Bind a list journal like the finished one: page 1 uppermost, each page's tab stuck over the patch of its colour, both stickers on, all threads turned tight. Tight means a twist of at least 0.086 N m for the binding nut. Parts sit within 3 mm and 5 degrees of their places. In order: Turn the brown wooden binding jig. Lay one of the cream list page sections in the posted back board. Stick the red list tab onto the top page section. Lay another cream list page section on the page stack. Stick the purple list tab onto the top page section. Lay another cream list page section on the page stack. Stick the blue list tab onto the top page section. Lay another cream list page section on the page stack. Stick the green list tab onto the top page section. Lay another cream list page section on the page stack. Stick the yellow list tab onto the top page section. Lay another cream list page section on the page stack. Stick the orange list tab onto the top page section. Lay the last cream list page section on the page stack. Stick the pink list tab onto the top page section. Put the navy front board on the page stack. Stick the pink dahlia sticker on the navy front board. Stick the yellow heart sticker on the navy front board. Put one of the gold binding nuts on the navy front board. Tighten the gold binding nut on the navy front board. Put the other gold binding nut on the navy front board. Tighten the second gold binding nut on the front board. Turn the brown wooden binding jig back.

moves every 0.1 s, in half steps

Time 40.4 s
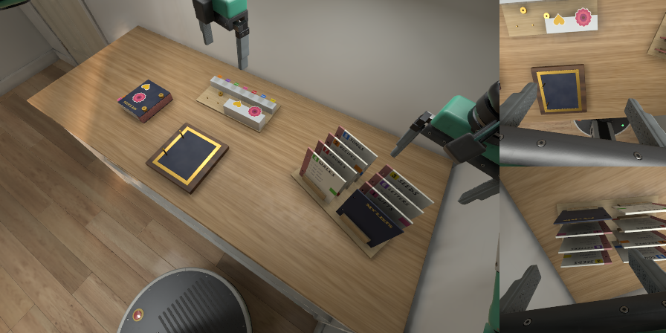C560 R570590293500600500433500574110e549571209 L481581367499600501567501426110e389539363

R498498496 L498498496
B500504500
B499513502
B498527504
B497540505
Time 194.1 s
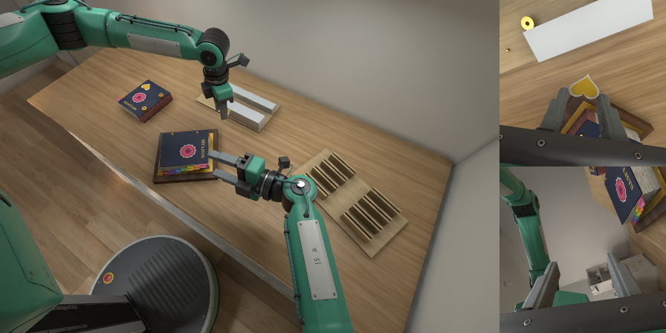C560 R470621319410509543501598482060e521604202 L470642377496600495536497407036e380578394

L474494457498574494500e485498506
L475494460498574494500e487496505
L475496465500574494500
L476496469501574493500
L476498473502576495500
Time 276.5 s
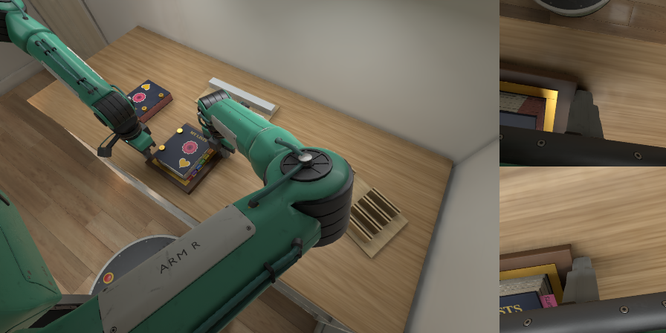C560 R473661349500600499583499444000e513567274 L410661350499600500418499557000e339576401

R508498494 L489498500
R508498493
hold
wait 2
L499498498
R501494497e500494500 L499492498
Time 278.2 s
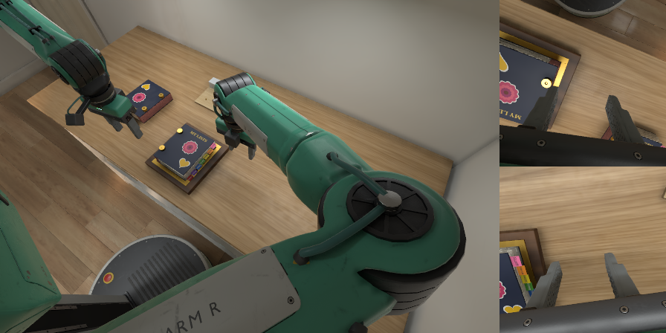C560 R489639337500600500587500451060e524552256 L409628351500600500408500538060e332561402

R570448445500490500500 L499486498
R569448446500490500500e523470430 L499496498500500500500
R561454449498492501500e517472437 L499498498e502494499
R549462461498492501500 L499498498
R534474473
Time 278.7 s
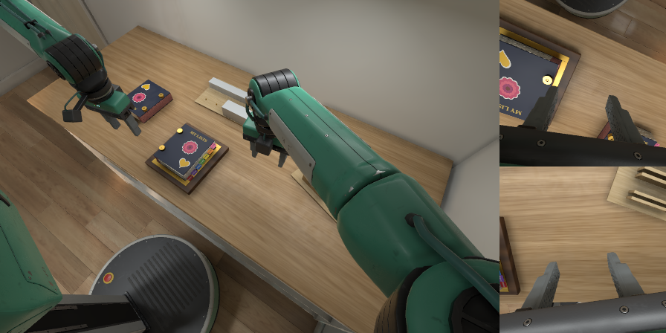C560 R506626324499600500591501458060e530545237 L409626350500600500407500537060e332559402

R519484483500498500500
hold
hold
hold
hold
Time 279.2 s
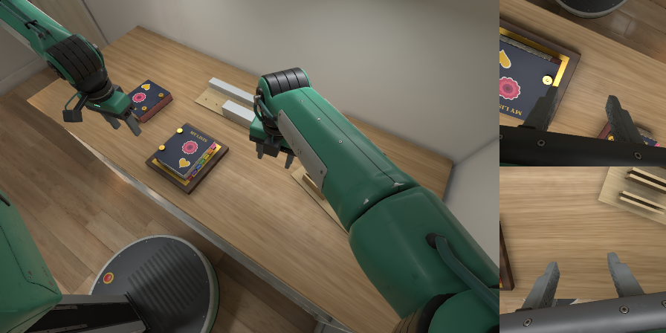C560 R508624322499600500591501459060e530545234 L409627351500600500407500537060e332559402

hold
hold
hold
hold
hold
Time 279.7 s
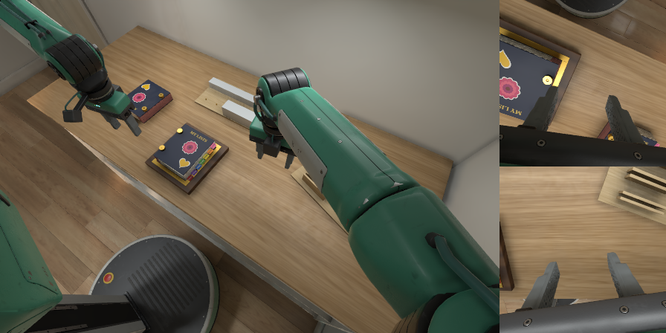C560 R508624322499600500591501459060e530545234 L409627351500600500407500537060e332559402

hold
hold
hold
hold
hold
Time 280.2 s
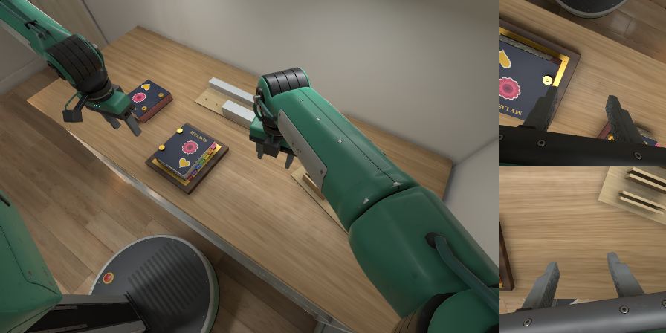C560 R508624322499600500591501459060e530545234 L409627351500600500407500537060e332559402

done
